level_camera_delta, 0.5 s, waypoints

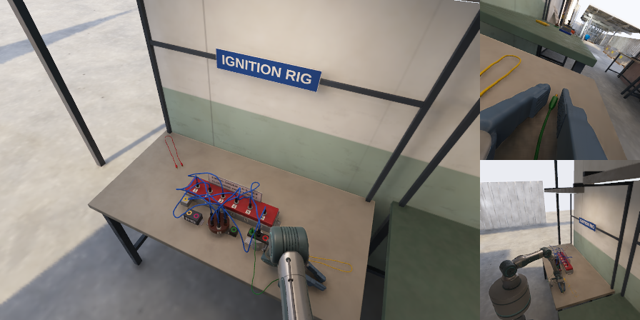R 365 1160 393, 86 34 -39, -39 -8 -92, 19. Base. Camera 1179, 1 71 70, 100 -2 0

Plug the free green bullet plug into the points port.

R499502499500500500481 B500500500
